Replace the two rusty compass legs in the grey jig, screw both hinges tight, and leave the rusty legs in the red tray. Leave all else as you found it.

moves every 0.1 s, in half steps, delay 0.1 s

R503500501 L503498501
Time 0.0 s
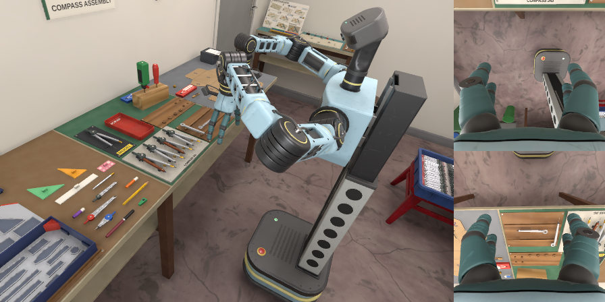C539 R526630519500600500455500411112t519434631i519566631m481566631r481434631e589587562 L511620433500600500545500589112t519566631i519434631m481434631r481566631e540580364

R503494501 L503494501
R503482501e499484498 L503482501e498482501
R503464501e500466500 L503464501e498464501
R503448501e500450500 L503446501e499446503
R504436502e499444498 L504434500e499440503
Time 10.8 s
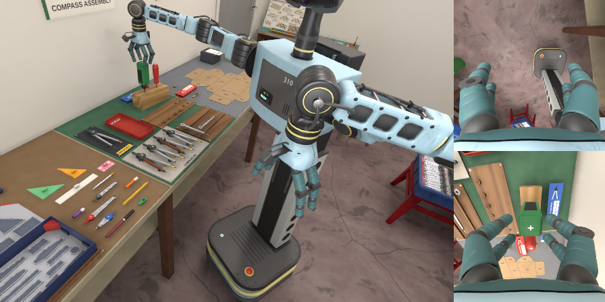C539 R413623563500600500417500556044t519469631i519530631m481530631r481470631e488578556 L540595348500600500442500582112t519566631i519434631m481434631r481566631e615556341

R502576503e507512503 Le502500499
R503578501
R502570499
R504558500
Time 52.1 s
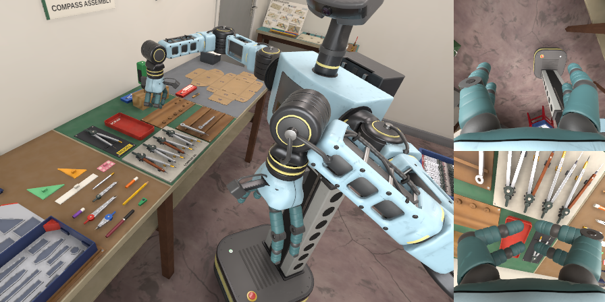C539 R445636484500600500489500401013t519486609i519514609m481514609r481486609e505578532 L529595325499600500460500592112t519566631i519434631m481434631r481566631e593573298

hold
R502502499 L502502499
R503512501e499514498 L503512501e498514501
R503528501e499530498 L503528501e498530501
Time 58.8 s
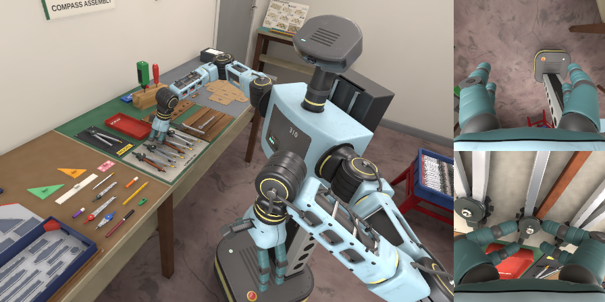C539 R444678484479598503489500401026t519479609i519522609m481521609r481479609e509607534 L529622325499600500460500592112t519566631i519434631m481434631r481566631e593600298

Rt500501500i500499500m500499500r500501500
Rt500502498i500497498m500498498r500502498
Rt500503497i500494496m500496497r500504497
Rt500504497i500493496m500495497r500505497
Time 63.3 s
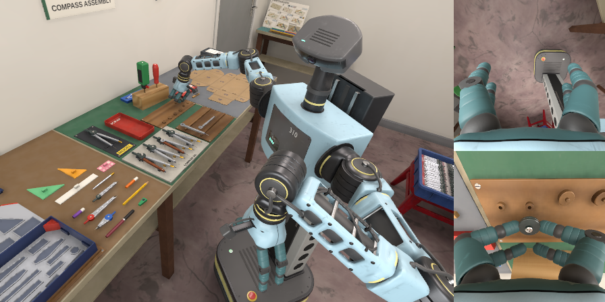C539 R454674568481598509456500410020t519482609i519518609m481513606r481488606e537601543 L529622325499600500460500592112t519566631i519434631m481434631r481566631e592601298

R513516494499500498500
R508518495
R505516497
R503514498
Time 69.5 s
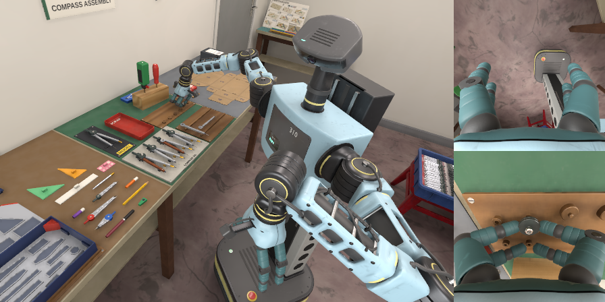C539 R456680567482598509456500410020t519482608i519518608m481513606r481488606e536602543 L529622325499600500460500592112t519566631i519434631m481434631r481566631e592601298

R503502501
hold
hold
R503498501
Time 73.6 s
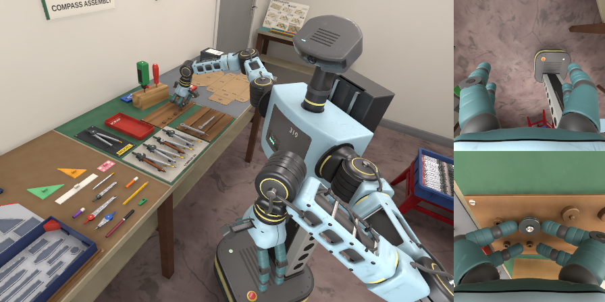C539 R456680568482598509456500410030t519477608i519523608m481518606r481483606e536601543 L529622325499600500460500592112t519566631i519434631m481434631r481566631e592601298

R501494502498500497500
R501486502496500491500t500498501i500501501
R500474500494500487500t500500501i500499501m500503501r500497501
R501462494492500484500m500504502r500495502
R503456482492500484500m500504502
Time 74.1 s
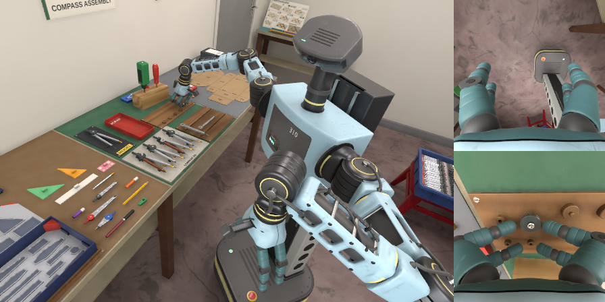C539 R456677568487599507456500410032t519476609i519524609m481519606r481482606e534602543 L529622325499600500460500592112t519566631i519434631m481434631r481566631e592601298

R507454462492500484500m500503502r500496502
R511462429492498484500m500502502
R516474399493496485500e508498502
R522486367495494489500m500501501r500499501e521500503
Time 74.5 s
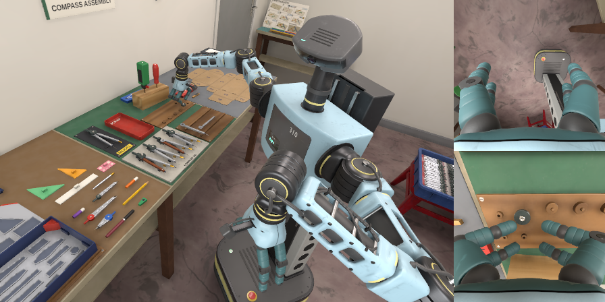C539 R458671560496600502456500410030t519477609i519523609m481522608r481478608e533601543 L529622325499600500460500592112t519566631i519434631m481434631r481566631e592600298

R526494345
R530498333498494497500
R530498329497494499500
R531498326497494499500
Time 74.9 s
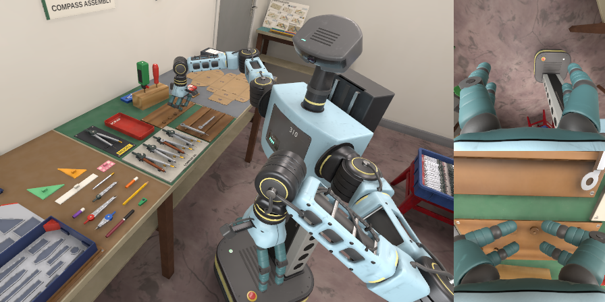C539 R462670535500600501459501409030t519477609i519523609m481523609r481477609e536600543 L529622325499600500460500592112t519566631i519434631m481434631r481566631e593600298

R530498324497494499500
R530500324497494499500e455512493
R529500327497492499500e440518488
R529500334
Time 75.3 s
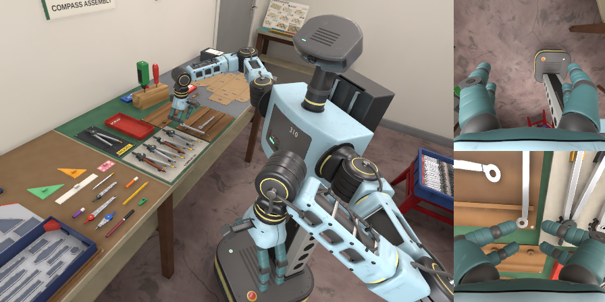C539 R466669506500600501462501407030t519477609i519523609m481523609r481477609e530601542 L529622325499600500460500592112t519566631i519434631m481434631r481566631e593600298

R527502347497494499500
R524506375497496499500
R518510405497496499500
R512512440
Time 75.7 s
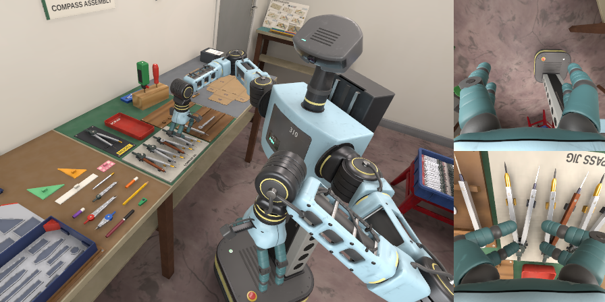C539 R470670482500600502465501406030t519477609i519523609m481523609r481477609e518604539 L529622325499600500460500592112t519566631i519434631m481434631r481566631e593600298

R507510470
R504506488
hold
hold
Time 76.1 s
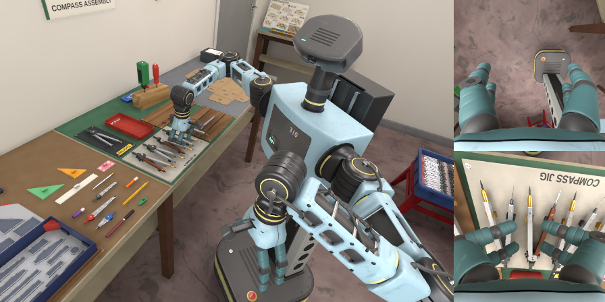C539 R471672477500600501466501406030t519477609i519523609m481523609r481477609e516604537 L529622325499600500460500592112t519566631i519434631m481434631r481566631e593600298

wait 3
R501500502
hold
hold
R503504501t500505500i500495500m500495500r500505500
R504508500
R506514498t500505500i500495500m500495500r500505500
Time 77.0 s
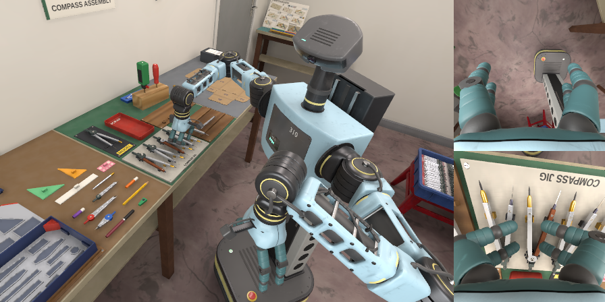C539 R471672477500600500466500406024t519480609i519520609m481520609r481480609e516604537 L529622325499600500460500592112t519566631i519434631m481434631r481566631e593600298

R504520500t500505500i500495500m500495500r500505500
R503522501t500501500i500499500m500499500r500501500
R503524501t500502499i500497498m500496498r500504498
R502520499t500501500i500499500m500499500r500501500
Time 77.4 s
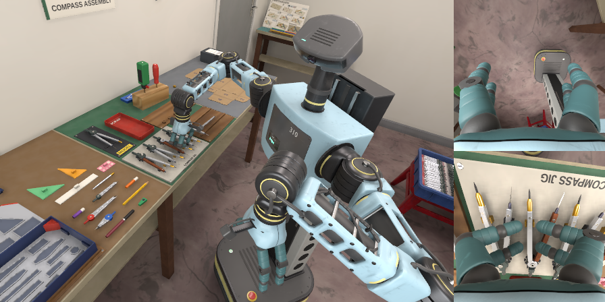C539 R471676477500600500466501406017t519483609i519517609m481516609r481483609e515605537 L529622325499600500460500592112t519566631i519434631m481434631r481566631e593600298

R502516499t500503499i500496498m500496498r500504498
R500512500t500502501i500499501m500499501r500501501
R501508502t500501500i500499500m500498500r500502500
Ri500501501m500501501r500499501
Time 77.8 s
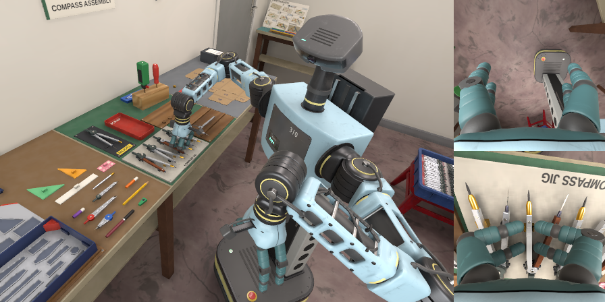C539 R471679476500600500466500406013t519486609i519514608m481514608r481486608e514605537 L529622325499600500460500592112t519566631i519434631m481434631r481566631e593600298

Ri500500501r500500501
R503500501t500500501m500501501
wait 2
Rt500505500i500495500m500496501r500505500
hold
Rt500505500i500495500m500495501r500505500
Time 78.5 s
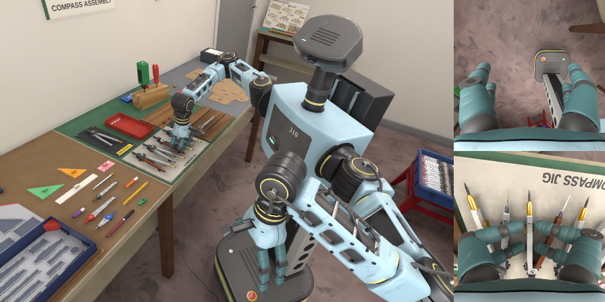C539 R471679477500600500466500406009t519488609i519513609m481513609r481487609e514605537 L529622325499600500460500592112t519566631i519434631m481434631r481566631e593600298

Rt500505500i500495500m500495500r500505500
Rt500501499i500498499m500498499r500502499
Rt500502497i500496496m500496496r500504496
Rt500503496i500494495m500494494r500506494
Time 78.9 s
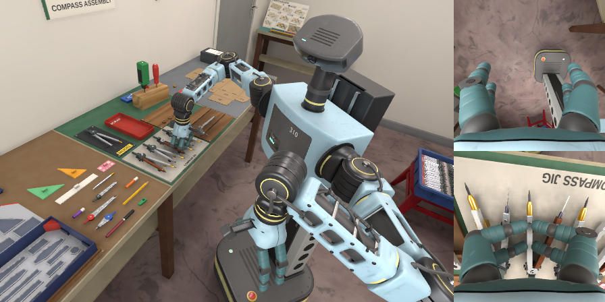C539 R471679477500600500466500406003t519491610i519510610m481510610r481490610e514605537 L529622325499600500460500592112t519566631i519434631m481434631r481566631e593600298

Ri500494495
hold
Rt500501500i500499499m500499499r500502499
Rt500500501m500499500
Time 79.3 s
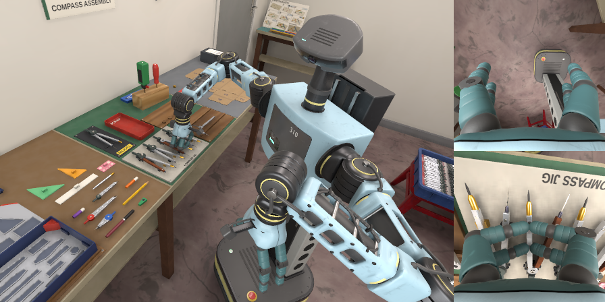C539 R471678477500600500466500406000t519493607i519508607m481508607r481492607e514605537 L529622325499600500460500592112t519566631i519434631m481434631r481566631e593600298

Rr500501500
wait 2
R503500501
hold
R502498499
R502496499
R502492499i500498500m500498500r500502500
R501486502t500501500m500498499r500503499
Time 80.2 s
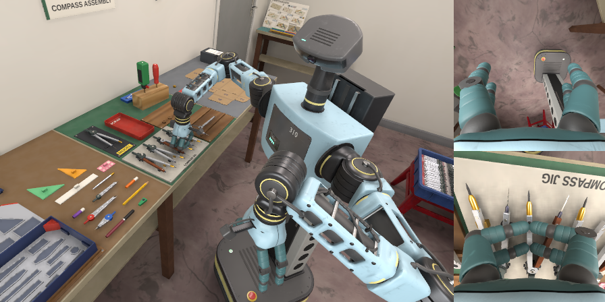C539 R472678476500600500466501406000t519492608i519508607m481508607r481492607e514605537 L529622325499600500460500592112t519566631i519434631m481434631r481566631e593600298

R501480502t500502499i500497499m500497498
R501474502t500503499i500497498m500496498r500505497
R503472501t500503498i500496497m500495497
R502474499
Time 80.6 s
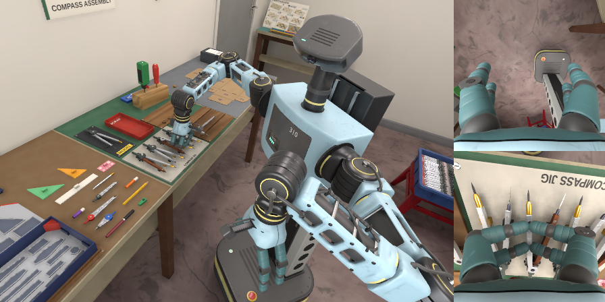C539 R471675477500600500466500406000t519493608i519507608m481508608r481492608e515604537 L529622325499600500460500592112t519566631i519434631m481434631r481566631e593600298

R502480499
hold
R501494502
hold
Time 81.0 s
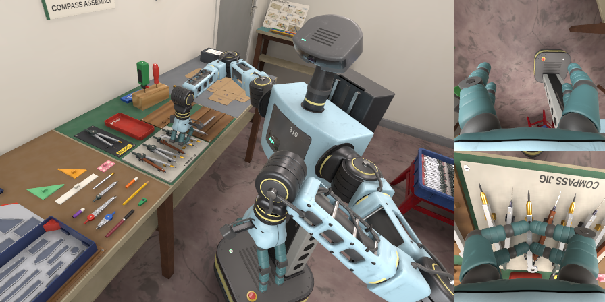C539 R471672476500600500466500406000t519493608i519507608m481508608r481492608e516604537 L529622325499600500460500592112t519566631i519434631m481434631r481566631e593600298

hold
hold
R508498512
R516494525498502501500i500496498
R529490553498504501500m500496498
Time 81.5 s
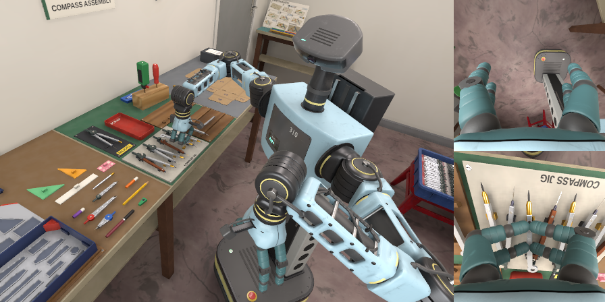C539 R472672478500600500466500406000t519493608i519507608m481508608r481492608e518604538 L529622325499600500460500592112t519566631i519434631m481434631r481566631e593600298

R542488580t500502499r500504497e592482529
R557488611500506500500e629476531
R568490632502506499500m500496497e656472524
R575494647502508499500e664468507
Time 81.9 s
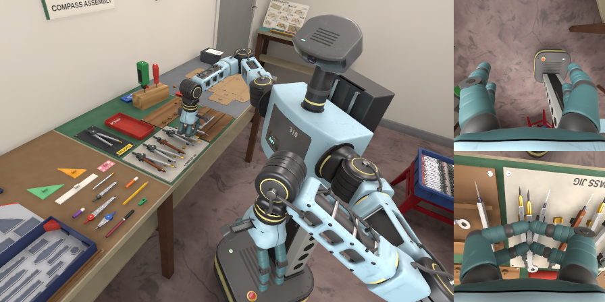C539 R480670494500600499463499407000t519493608i519507608m481508608r481492608e537600543 L529622325499600500460500592112t519566631i519434631m481434631r481566631e593600298

R579498652502506499500i500497497e663470490
R578498654502506499500e651474476
R578498654502506499500
R575500649502506499500
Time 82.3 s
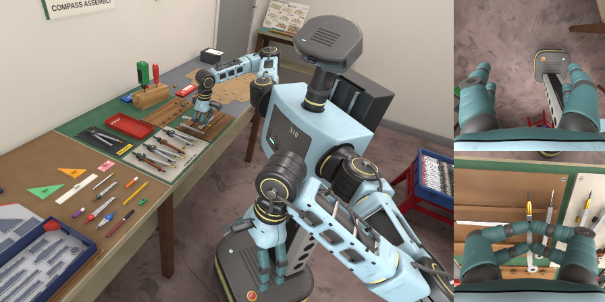C539 R493670520500600499460499409000t519493608i519507608m481508608r481492608e564595541 L529622325499600500460500592112t519566631i519434631m481434631r481566631e592600298

R574500640502506499500e582462461
R560502616502506499500e528400463
R545502585500504500500e459336458
R530502562e392300446
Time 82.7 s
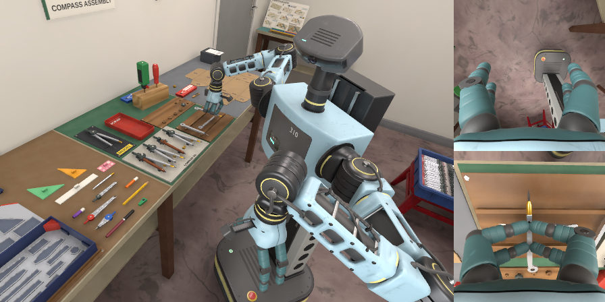C539 R503670540500600498457499410000t519493608i519507608m481508608r481492608e572582535 L529622325499600500460500592112t519566631i519434631m481434631r481566631e592600298

R522502550503504501500e369330441
R521502551e400396455
R521504551
R526512552503502501500
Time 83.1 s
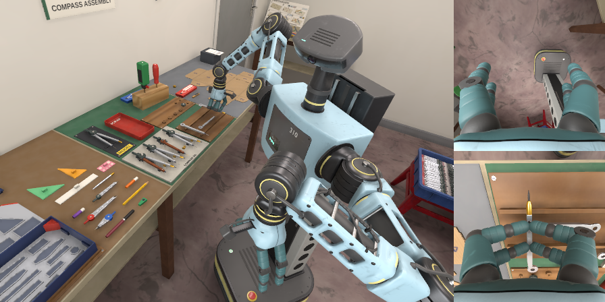C539 R507671548500600499455500411000t519493608i519507608m481508608r481492608e555560527 L528622325499600500460500592112t519566631i519434631m481434631r481566631e592600298

R524518544
R517524527
R506526510500502500500
R501522502
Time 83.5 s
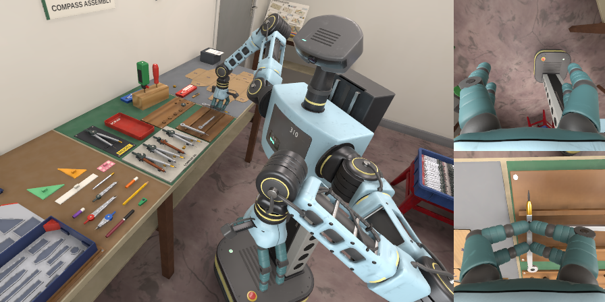C539 R510674554500600500455500411000t519493608i519507608m481508608r481492608e555563529 L529622325499600500460500592112t519566631i519434631m481434631r481566631e592600298

R502518499
R502512499
hold
hold
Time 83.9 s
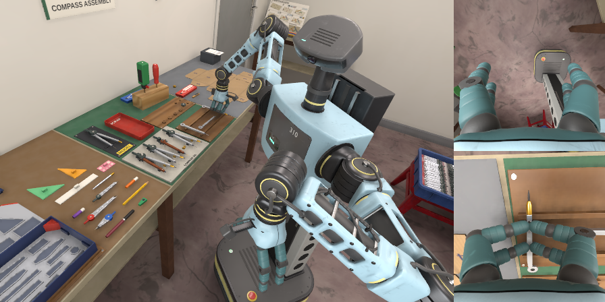C539 R510677554500600500454500411000t519493608i519507608m481508608r481492608e553564530 L529622325499600500460500592112t519566631i519434631m481434631r481566631e592600298

hold
Rt500501500i500498499m500498499r500502499
Rt500500501i500500501m500500501r500501500
Rt500498500i500502500m500502500r500498500
R503502501t500495500i500505500m500505500r500495500
Rt500493500i500506500m500507500r500494500
Rm500505500
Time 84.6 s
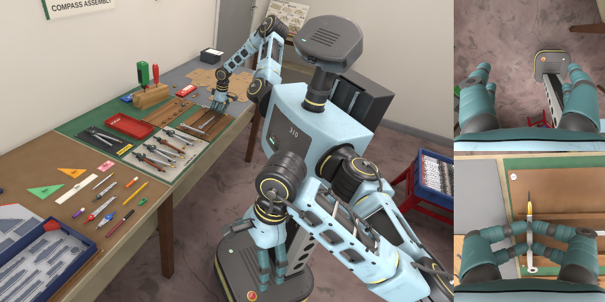C539 R510677554500600500454500411006t519489609i519511608m481512608r481489609e553564530 L529622325499600500460500592112t519566631i519434631m481434631r481566631e592600298

hold
hold
R500496500
R500492500
R500484496
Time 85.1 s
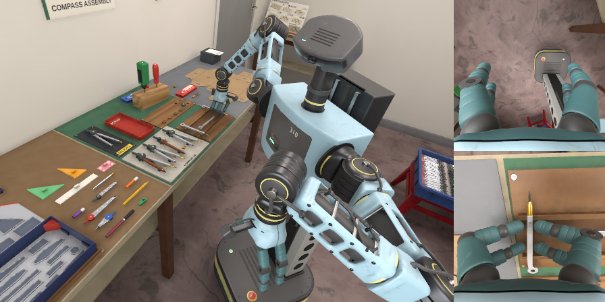C539 R510677554500600500454500411012t519486609i519514608m481514608r481486609e554564530 L529622325499600500460500592112t519566631i519434631m481434631r481566631e592600298

R496476491
R490470473
R479468452500502500500
R463470424e496480483
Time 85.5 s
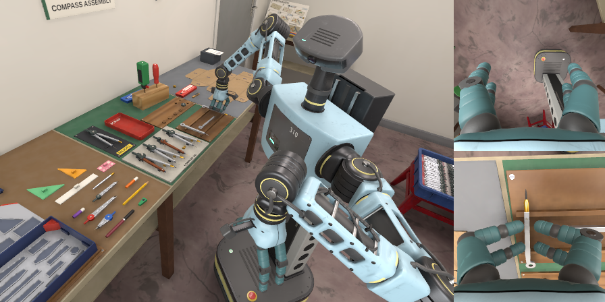C539 R508673551500600500454500411012t519486609i519514608m481514608r481486609e554561528 L529622325499600500460500592112t519566631i519434631m481434631r481566631e592600298

R449478395500504500500i500501501m500500501e480480487
R438488374e459480488
R432496361498504501500e437482491
R429500353e439506508
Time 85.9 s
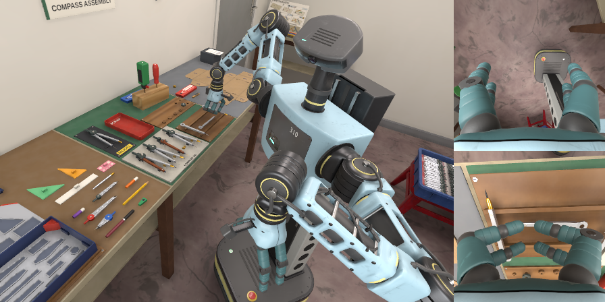C539 R500670534500600501452501412013t519486609i519514609m481514609r481486609e548557525 L529622325499600500460500592112t519566631i519434631m481434631r481566631e592600298

R430500350498504501500e444530527
R428500351498504501500
R427500354
R426500352497504502500
